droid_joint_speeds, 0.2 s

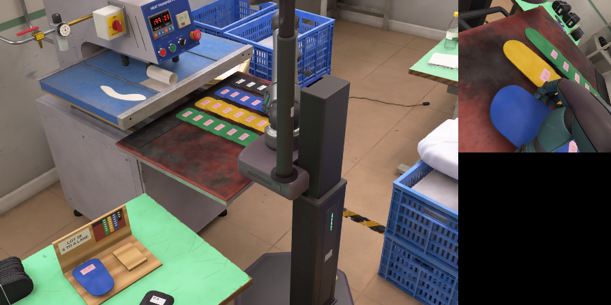R joints 51 49 -6 86 23 81 -166, 341 -305 159, 6 2 -100, -14 99 2, 89, tips 15 -8 124, 21 95 125, 4 96 125, -12 94 121, -28 91 109. Torso joints 722. Base. Camera -865 1188 1296, 58 -57 -58, -72 -69 -5

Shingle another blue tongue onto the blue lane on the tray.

[0.00, 0.01, 0.00, -0.01, 0.00, 0.00, 0.00, 0.23, 0.000, 0.000, 0.000, 0.000, 0.000, 0.000, 0.000, 0.000, 0.000, 0.000, 0.000, 0.000, 0.000, 0.000, 0.000, 0.000, 0.000, 0.000, 0.00]
